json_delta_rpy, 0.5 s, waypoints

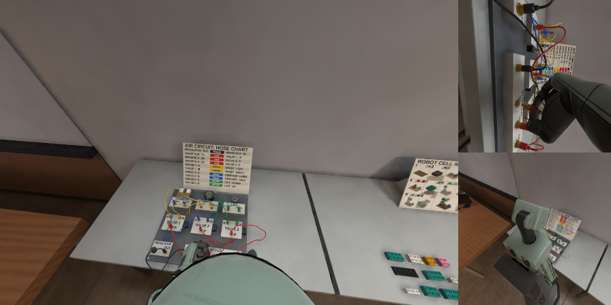R 301 98 79, 30 -74 -60, 94 35 4, 0, tips 23 42 129, 25 67 131, 8 54 76, -13 52 67. Base. Head 3 44. Camera 112 4 889, 72 4 -70, 5 -100 0

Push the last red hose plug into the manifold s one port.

{"arm": {"position": {"x": 0.1, "y": 2.1, "z": -10.5}, "rotation": {"roll": 0.5, "pitch": -0.2, "yaw": -0.3}, "thumb": {"thumb_x": 1.2, "thumb_y": 8.7, "thumb_z": -3.7}, "index": {"index_x": 1.8, "index_y": -9.8, "index_z": -5.3}, "middle": {"middle_x": 0.0, "middle_y": 0.0, "middle_z": 0.1}, "ring": {"ring_x": 0.0, "ring_y": 0.0, "ring_z": 0.1}}, "base": {"forward": 0.4, "left": 0.0, "turn_left": 0.0}}
